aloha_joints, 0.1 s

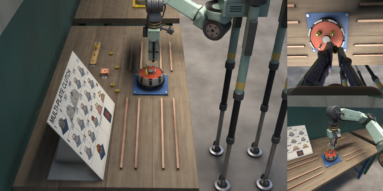R joints 30 111 -67 119 -61 99 -84, 532 215 145, 1 0 -100, -2 -100 0, 11. Torso joints 583. Base. Camera 535 1714 1052, 2 -80 -60, -100 -2 -1
[0.528, 1.929, -1.174, 2.074, -1.070, 1.723, -1.462, 0.10, 0.583, 0.000, 0.000, 0.000]

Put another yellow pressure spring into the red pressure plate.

[0.510, 1.927, -1.178, 2.082, -1.064, 1.719, -1.463, 0.07, 0.583, 0.000, 0.000, 0.000]
